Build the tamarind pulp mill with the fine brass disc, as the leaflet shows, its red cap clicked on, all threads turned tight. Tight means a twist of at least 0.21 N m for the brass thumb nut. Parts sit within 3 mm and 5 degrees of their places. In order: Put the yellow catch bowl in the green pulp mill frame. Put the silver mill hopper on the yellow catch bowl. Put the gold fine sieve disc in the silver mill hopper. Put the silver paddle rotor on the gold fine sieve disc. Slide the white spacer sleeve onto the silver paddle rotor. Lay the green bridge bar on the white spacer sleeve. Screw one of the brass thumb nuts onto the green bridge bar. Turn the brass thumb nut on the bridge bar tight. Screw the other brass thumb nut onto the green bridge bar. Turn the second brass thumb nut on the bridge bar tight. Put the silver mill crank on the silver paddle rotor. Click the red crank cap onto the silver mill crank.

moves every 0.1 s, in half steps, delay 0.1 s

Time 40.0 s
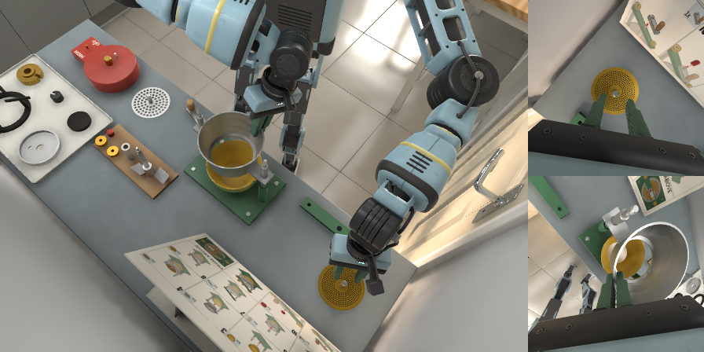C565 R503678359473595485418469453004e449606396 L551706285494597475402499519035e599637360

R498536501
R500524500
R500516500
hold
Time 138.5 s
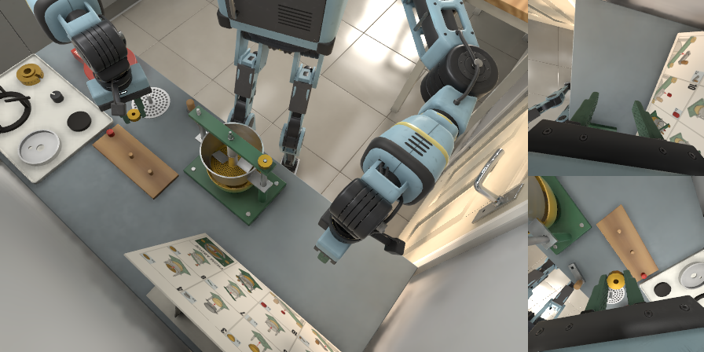C565 R434680371500600500414500450027e388611432 L540685297499600501435500424059e591627356

R545468494499464498500
R545468494499464498500e520478478
R545466494500464500500
R545466494500464500500
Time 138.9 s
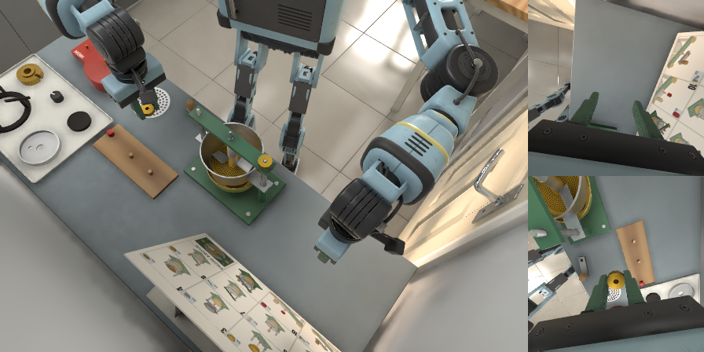C565 R444673370500600500431500428027e392607427 L540685297499600501435500424059e591627356

R545466494500464500500
R543466495500464500500
R543466495500464500500
R545468494500464500500
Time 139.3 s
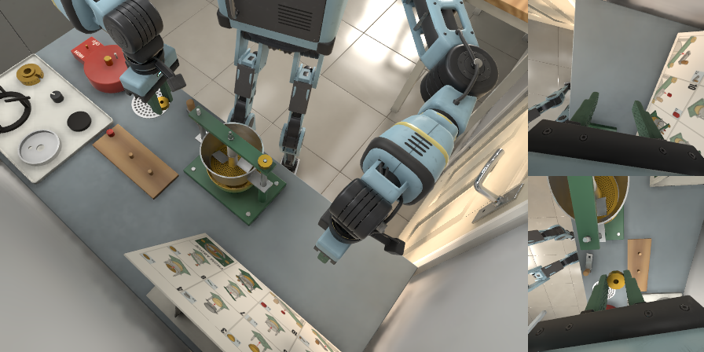C565 R454665369500600500454500411027e397604422 L540685297499600501435500424059e591627356

R545468494500464500500
R542472493500466500500
R536480495500472500500
R529490498500478500500
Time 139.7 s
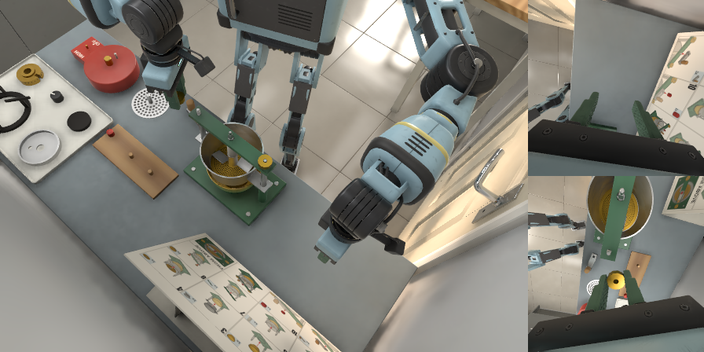C565 R463659367500600500479500402027e402601417 L540685297499600501435500424059e591627356

R521498498500482500500
R517504498500486500500
R514512497500488500500
R511518499499492498500
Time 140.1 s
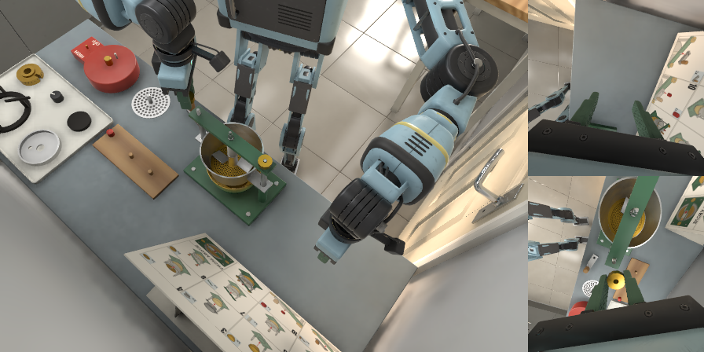C565 R468659367500600500492500400027e406601414 L540685297499600501435500424059e591627356

R504514500499496498500
R500506500500498500500
R500500500
hold
hold
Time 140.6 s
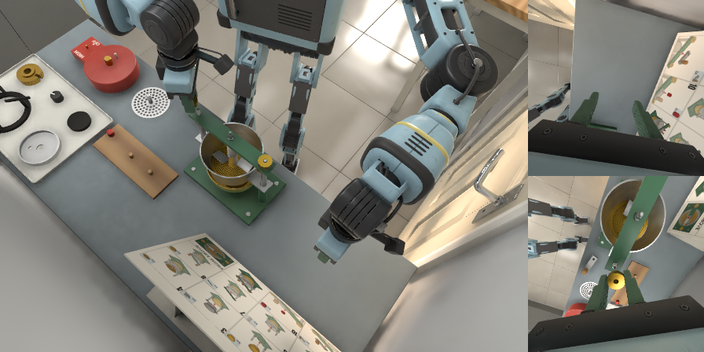C565 R469661367501600500495500400027e407602413 L540685297499600501435500424059e591627356

R503502501
R506506499
R509508500
R509508500
R507508501
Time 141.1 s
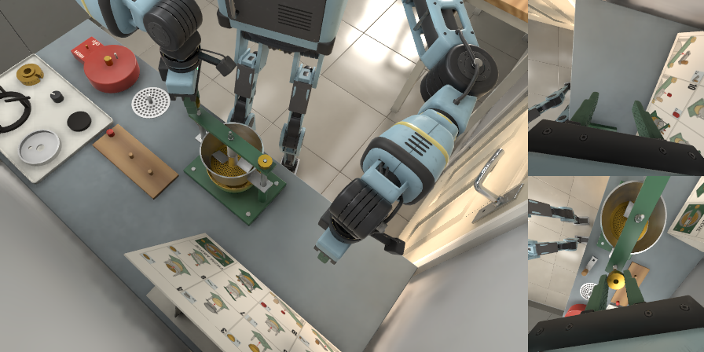C565 R470662367501600500495500400027e407603413 L540685297499600501435500424059e591627356

R504510500
R502510499502500499500
R502510499
R503510501
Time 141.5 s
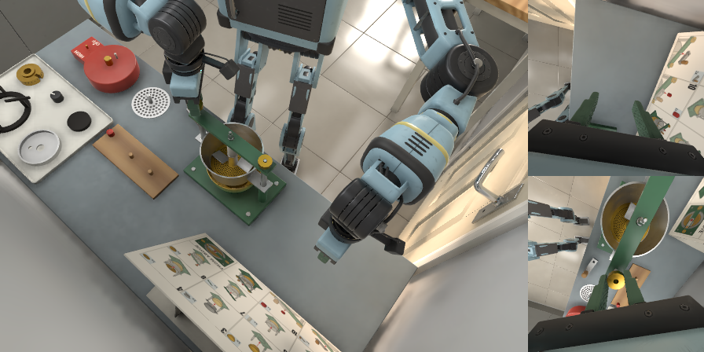C565 R471664367501600500495500400027e408604412 L540685297499600501435500424059e591627356

R503512501
R503512501
R502510499
R500510500
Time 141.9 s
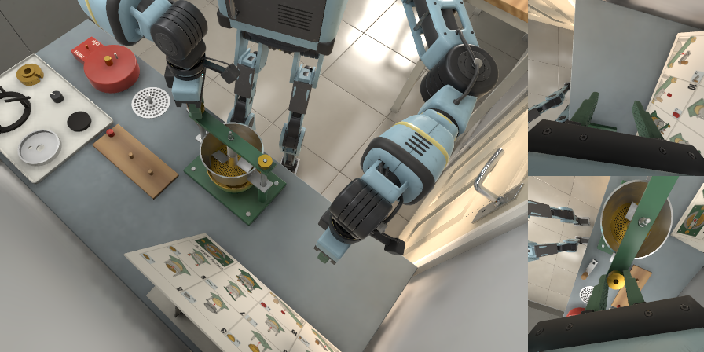C565 R472667367501600501495501400027e408605411 L540685297499600501435500424059e591627356

R500510500
hold
R500504500
hold
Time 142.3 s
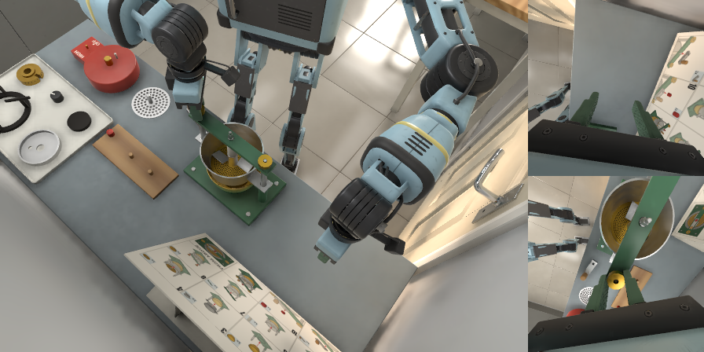C565 R472668367501600500495500400027e408606411 L540685297499600501435500424059e591627356

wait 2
R500506500500504500500
R500506500500526500500e500494500
R500506500500552500500
R500506500500578500500
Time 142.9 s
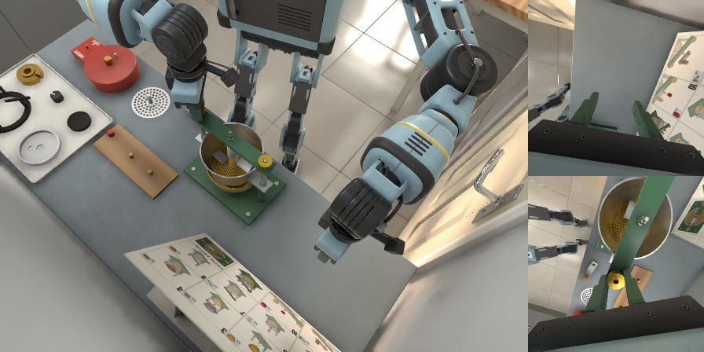C565 R472668367501600500487500401027e408605411 L540685298499600501435500424059e591627356

R500506500502598499500
R500506500502608499500
R500506500502610499500e503490501
R500506500502610499500
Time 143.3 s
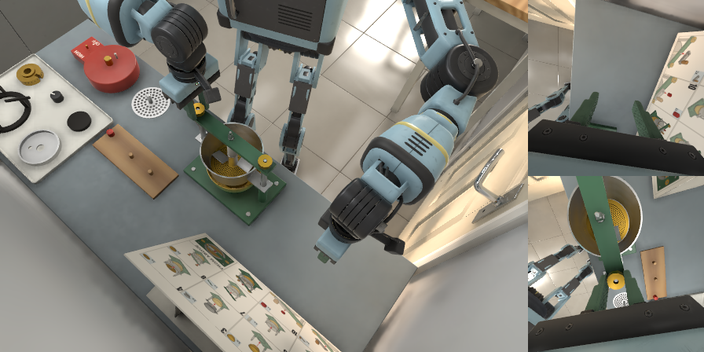C565 R472668366501600500427501432027e408604411 L540685297499600501435500424059e591627356

R501506502502610499500
R501506502502610499500
R501506502502610499500
R501506502502610499500e504488498
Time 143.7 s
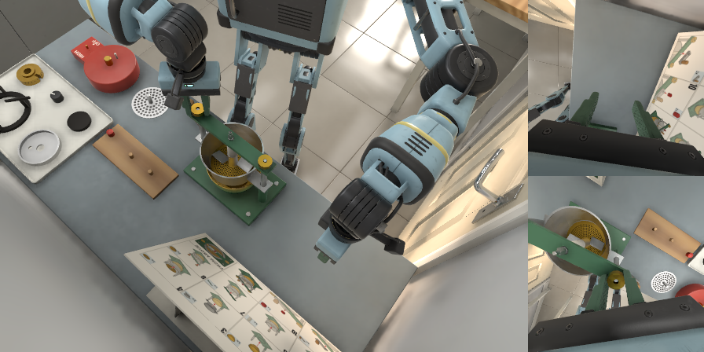C565 R471668366501600499400501508027e409602412 L540685297499600501435500424059e591627356

R501506502504610498500
R503504501504610498500
R503504501502610499500
R503504501502610499500
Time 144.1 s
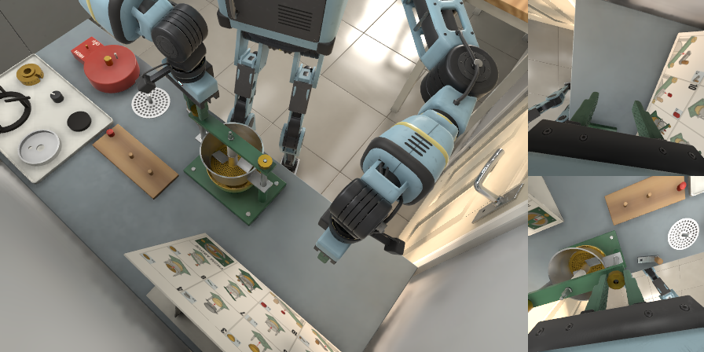C565 R471668366501600500438500579027e409600411 L540685297499600501435500424059e591627356

R503504501502608499500e504486500
R503504501502590499500
R503504501502566499500
R502504499502538499500
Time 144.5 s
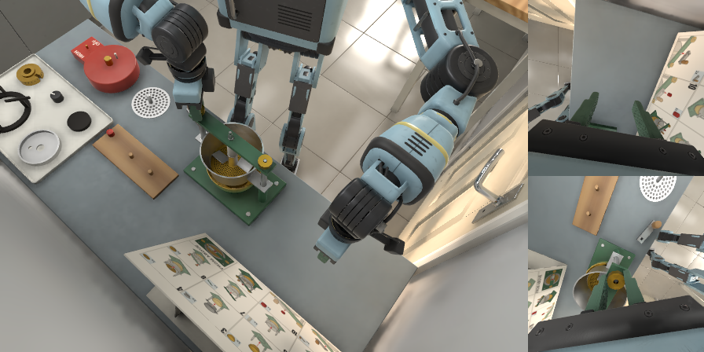C565 R471668367501600500510500599027e410597412 L540685298499600501435500424059e591627356

hold
hold
R500500500500500500500
hold
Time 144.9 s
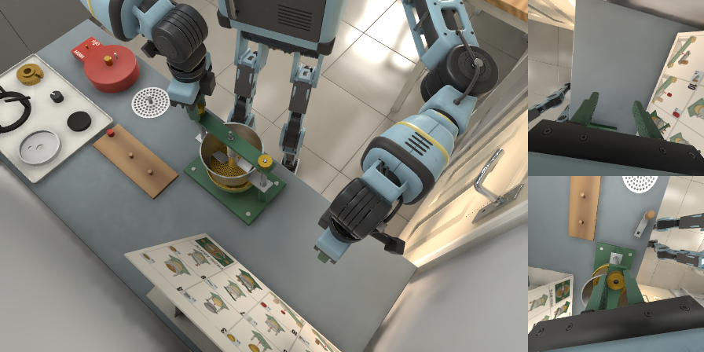C565 R471668367501600500526500596027e410597411 L540685297499600501435500424059e592627356

hold
hold
R502500499500500500513
hold
hold
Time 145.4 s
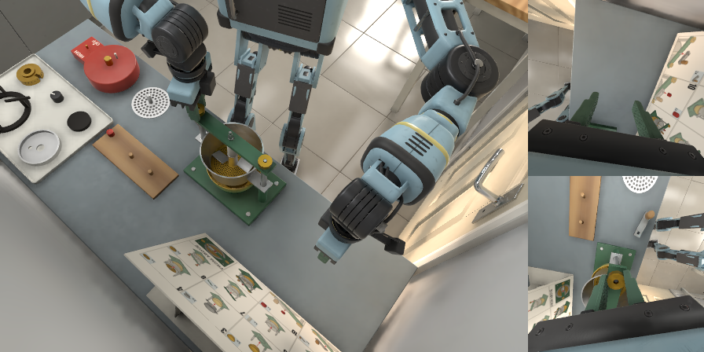C565 R471668367501600500526500596031e410596412 L540685297499600501435499424059e592627356

hold
R498500501500498500500
R500502500500480500500
R502504499499458498500
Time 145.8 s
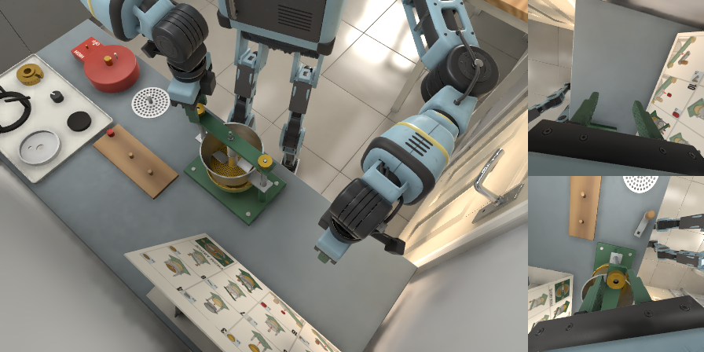C565 R471668367501600500524500597040e410596412 L540685297499600501435499424059e592627356

R502504499500432500500
R500502500500410500500
R500502500500400500500
R498500501500398500500
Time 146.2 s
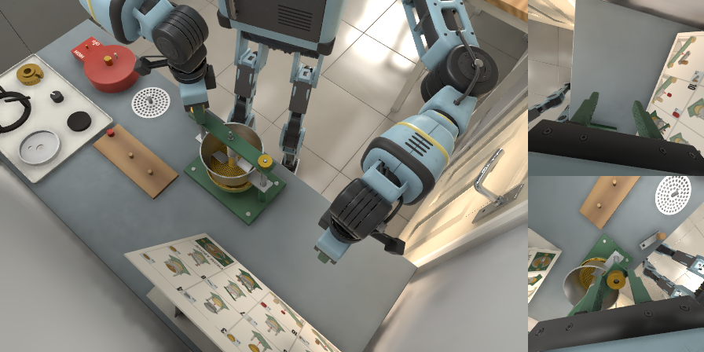C565 R472669366501600500468500595040e410599411 L540685297499600501435500424059e592627356

R500500500498398501500
R500500500498398501500e498504501
R501500502500398500500
R500500500500398500500
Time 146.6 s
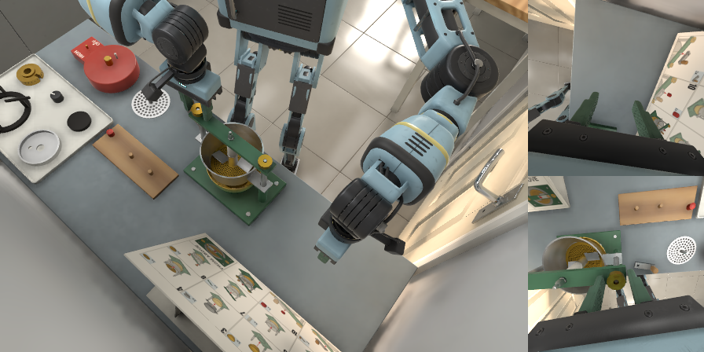C565 R472669367501600500410501545040e409601411 L540685297499600501435499424059e592627356

R500502500499398498500
R500502500499398498500
R500500500498398501500
R500500500498398501500e500500500
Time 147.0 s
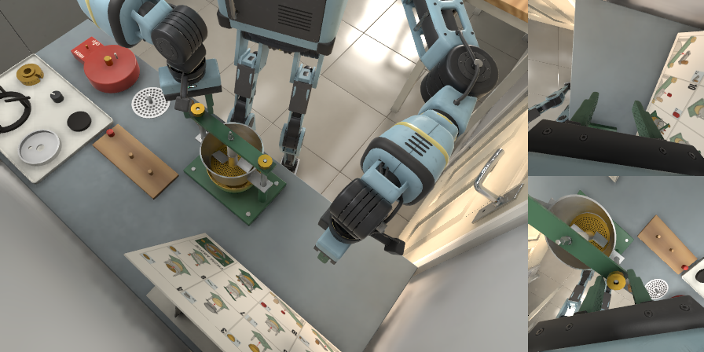C565 R472669367501600500405502469040e408604411 L540685297499600501435500424059e591627356

R500500500500398500500
R500500500500398500500
R500502500498398501500
R500500500497398499500
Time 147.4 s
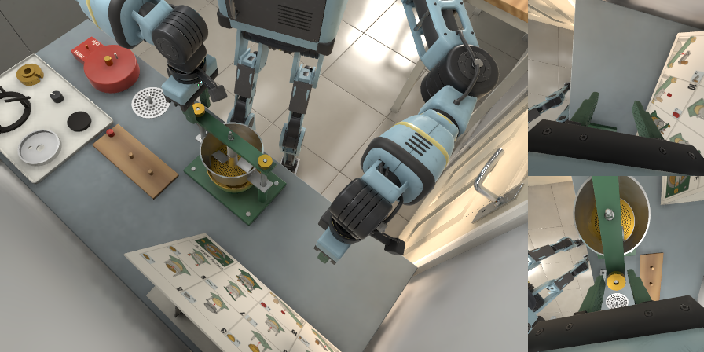C565 R472669367501600501454501411040e409605411 L540685297499600501435500424059e591627356

R500500500500398500500
R500500500500398500500
R500500500500398500500e500500500
R500500500498398501500
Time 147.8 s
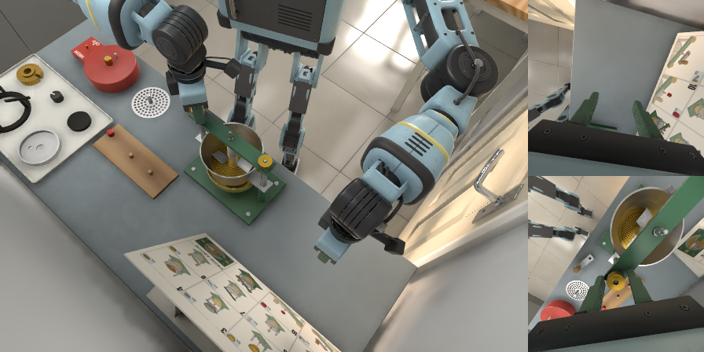C565 R472669367501600500530500405040e408607411 L540685297499600501435500424059e591627356

R500500500498398501500
R500500500500398500500
R500500500500398500500
R500500500500398500500
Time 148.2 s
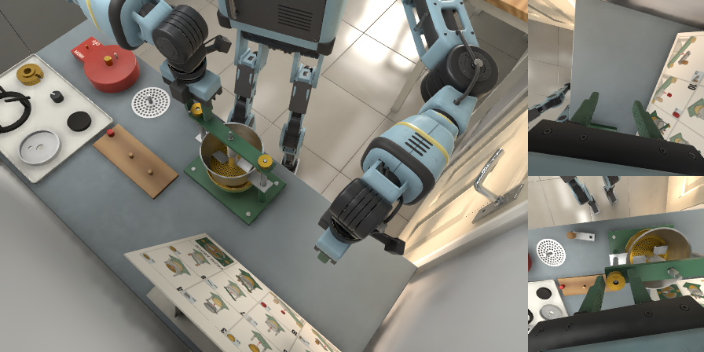C565 R472669367501600500588499453040e408608411 L540685297499600501435500424059e591627356

R500500500500398500500e500500500
R500500500500400500500
R500500500498414501500
R500502500497432499500
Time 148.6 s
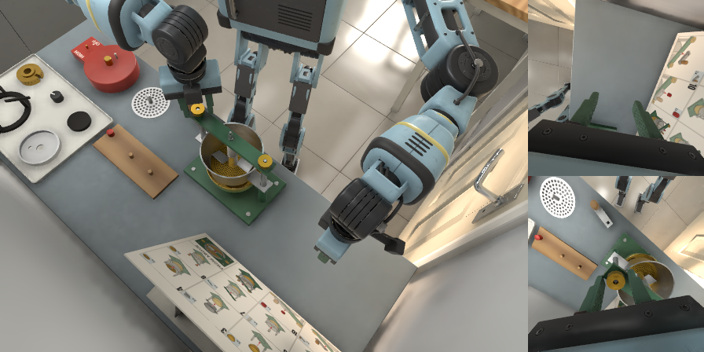C565 R472669367501600501596499527040e408609411 L540685297499600501435500424059e591627356

R500500500500460500500
R500500500
R500500500500498500500
R500502500500500500460
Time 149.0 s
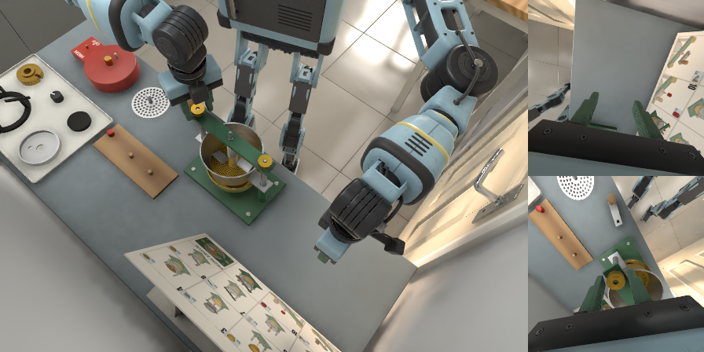C565 R472669367501600500587499550040e408609411 L540685297499600501435500424059e591627356

hold
hold
hold
hold
hold
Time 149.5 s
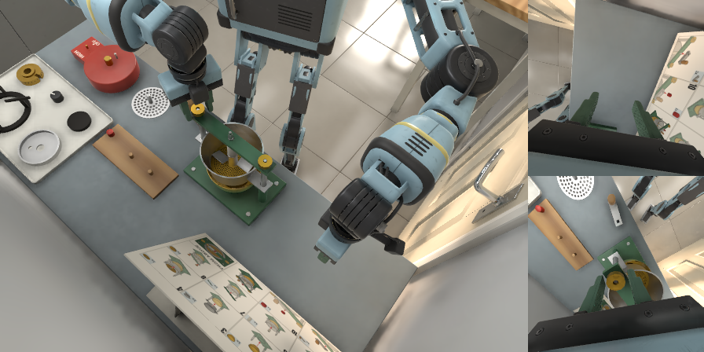C565 R472669367501600500587499550040e408610411 L540685297499600501435500424059e591627356

hold
hold
R501500502500502500500
R501500502500520500500
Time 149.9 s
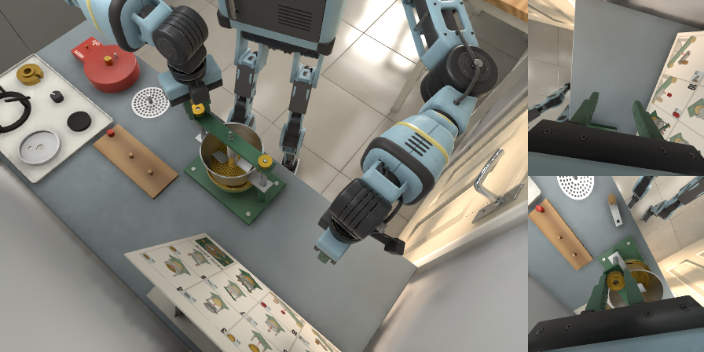C565 R471669366501600500587499549027e408610411 L540685297499600501435500424059e591627356

R501500502500542500500
R500500500502568499500
R501500502502592499500e500492500
R501500502500602500500
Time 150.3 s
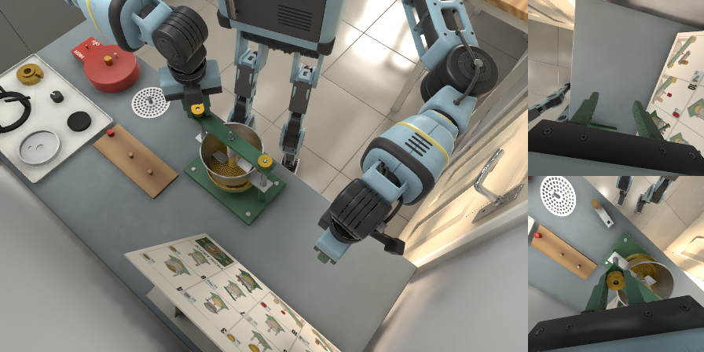C565 R471669366501600500599499512027e408610411 L540685297499600501435500424059e591627356

R501500502502602499500
R501498502502602499500
R503498501502602499500
R503498501502602499500e500490500
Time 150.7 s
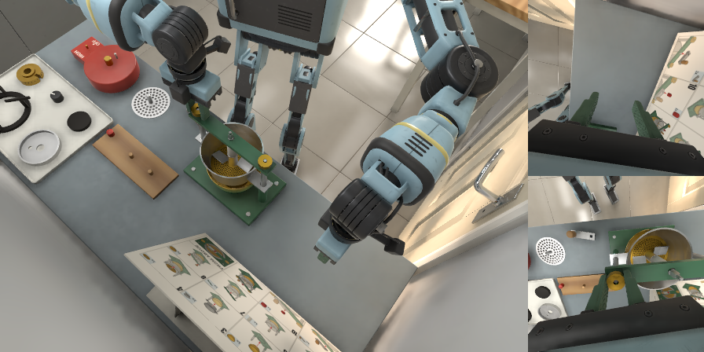C565 R471669366501600500579499438027e408608411 L540685297499600501435500424059e592627356

R503498501502602499500
R503498501500602500500
R503498501502604499500
R503498501502604499500
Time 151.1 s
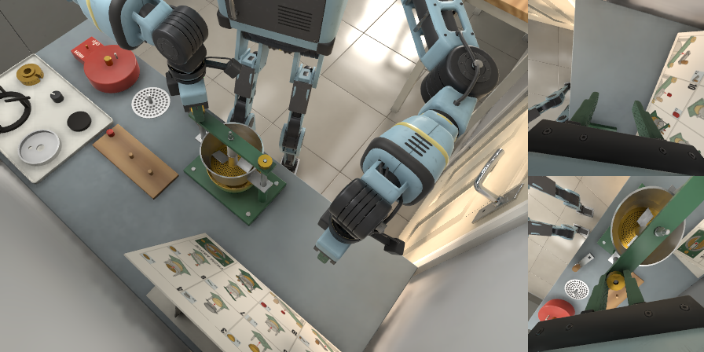C565 R471669367501600500513500401027e408607411 L540685297499600501435500424059e592627356

R502498499502602499500e503488501
R502498499502602499500
R502498499502602499500
R502498499502602499500
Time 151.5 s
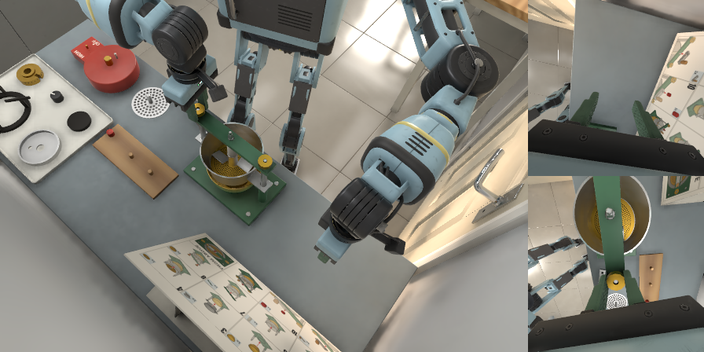C565 R471669367501600500439501421027e408605411 L540685297499600500435499424059e592627356

R502498499502604499500
R502498499502604499500
R502498499502602499500e503486501
R502498499502602499500
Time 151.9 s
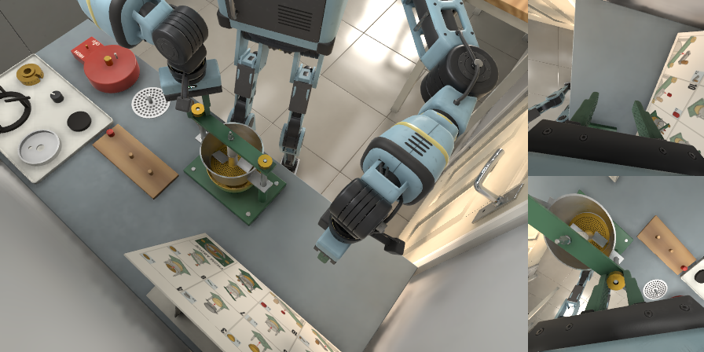C565 R471669367501600500401501487027e409604411 L540685297499600501435500424059e591627356

R502498499502604499500
R502498499502604499500
R502498499500602500500
R502498499500602500500
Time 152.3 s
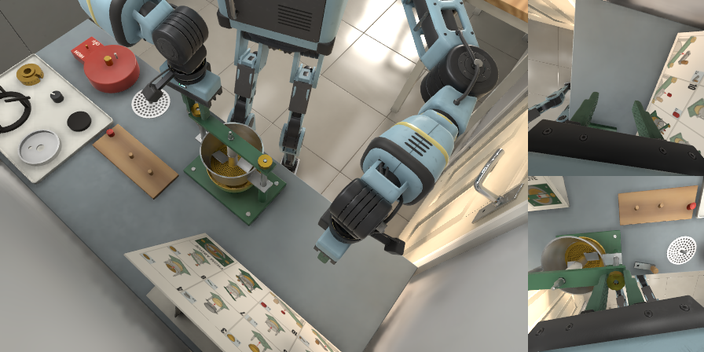C565 R471669367501600500421501561027e409602411 L540685297499600501435500424059e591627356

R500498500502602499500e503484501
R500498500502602499500
R500498500502602499500
R500498500502588499500
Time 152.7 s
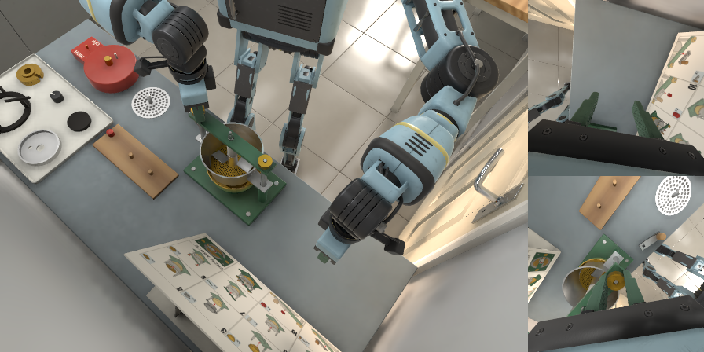C565 R472669367501600500486500599027e410599411 L540685297499600501435500424059e592627356

R500498500502566499500
R500498500500540500500
hold
hold
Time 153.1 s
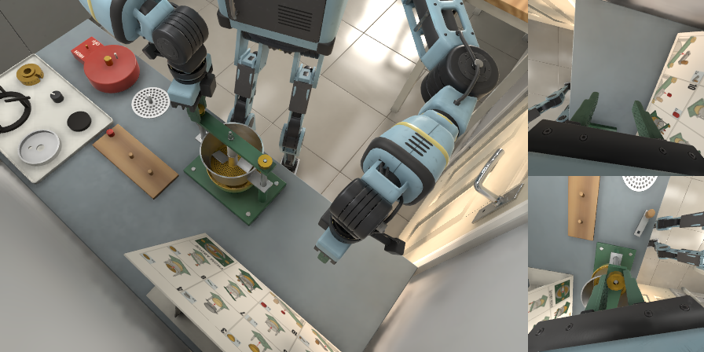C565 R472669367501600500528500596027e410598411 L540685297499600501435500424059e592627356

hold
hold
R500496500
hold
hold
R500494500500500500513
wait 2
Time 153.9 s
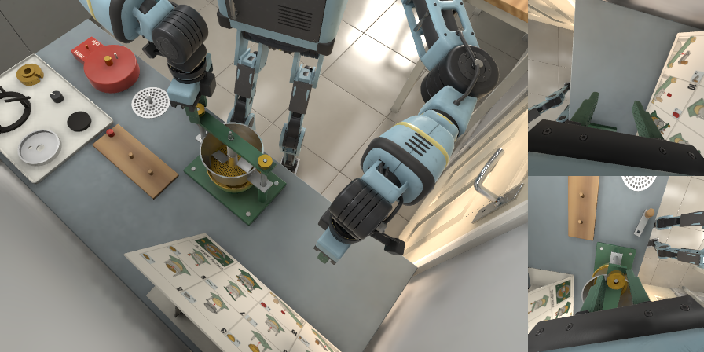C565 R472668366501600500528500596040e410598411 L540685297499600501435499424059e592627356

hold
R500502500502492499500
R500502500500470500500
R500500500500444500500
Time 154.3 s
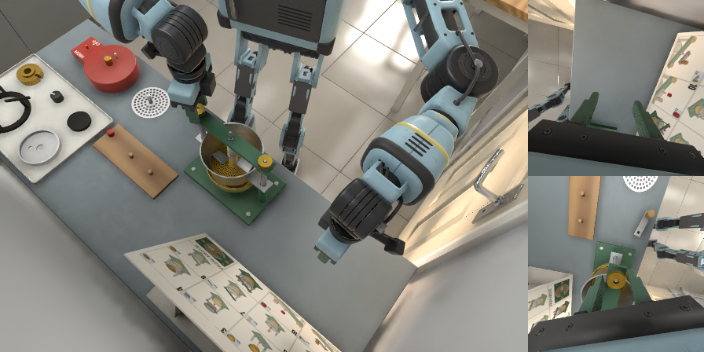C565 R472669366501600500523499597040e410598411 L540685297499600501435500424059e592627356

R501500502500418500500
R500500500498404501500
R500500500498398501500e498504501
R500500500500398500500
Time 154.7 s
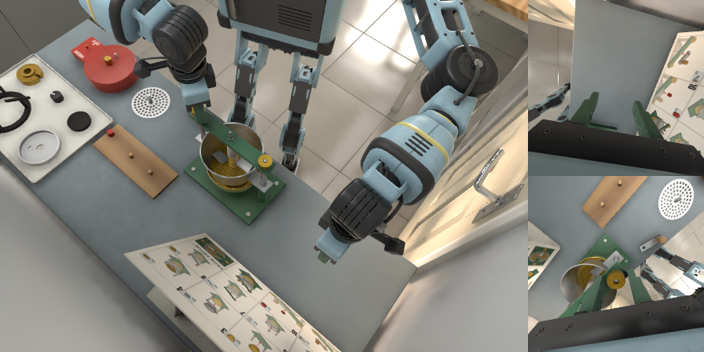C565 R472669366501600500460500592040e409600411 L540685297499600501435500424059e592627356

R500500500500398500500
R500502500498398501500
R500500500497398499500
R500500500499398498500
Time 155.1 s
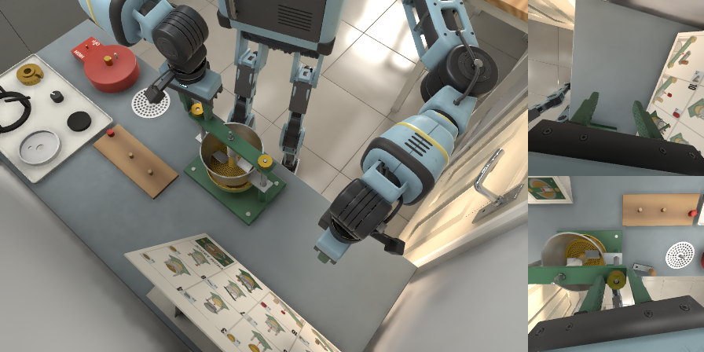C565 R472669366501600500407501537040e409602411 L540685297499600501435500424059e591627356

R500500500500398500500e500502500
R500500500498398501500
R500498500498398501500
R500500500500398500500
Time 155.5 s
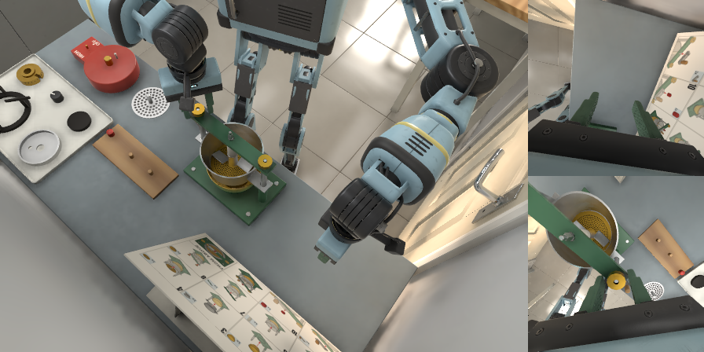C565 R472669367501600500408501461040e409603411 L540685297499600501435500424059e591627356

R500500500500398500500
R500500500498398501500
R500500500497398499500
R500500500499398498500e498502501
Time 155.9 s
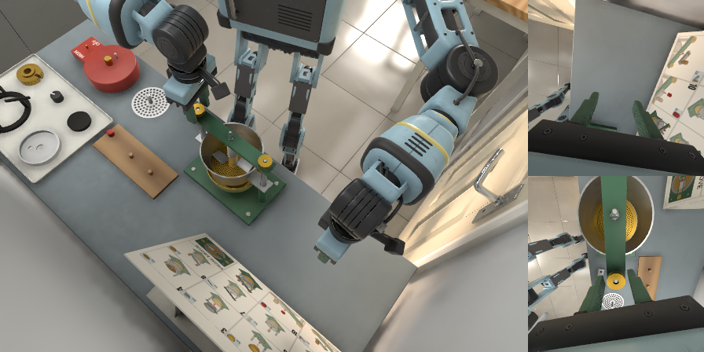C565 R472669366501600500462500408040e408606411 L540685297499600501435500424059e591627356

R500500500500398500500
R500500500498398501500
R500502500500398500500
R500500500500398500500
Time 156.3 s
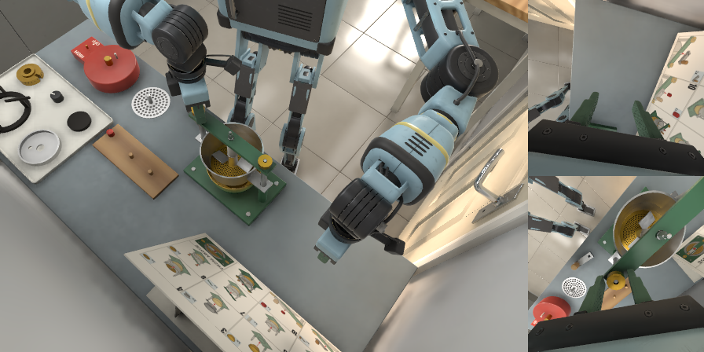C565 R472669367501600500538500407040e408607411 L540685297499600501435500424059e591627356

R500498500498398501500
R500500500498398501500
R500500500500398500500e500500500
R500500500500398500500
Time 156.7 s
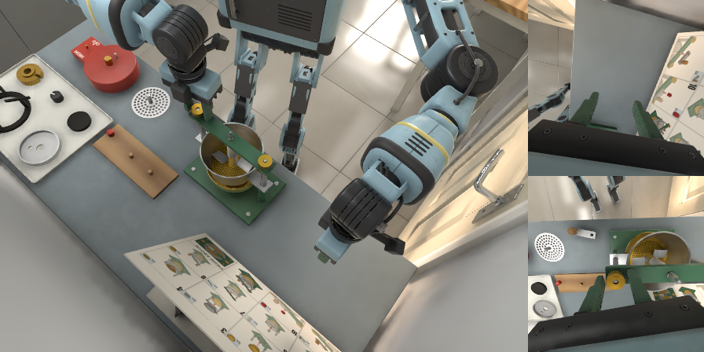C565 R472669367501600500592499460040e408609411 L540685297499600501435500424059e591627356

R500500500498398501500
R500502500500404500500
R500500500500422500500
R500500500500448500500
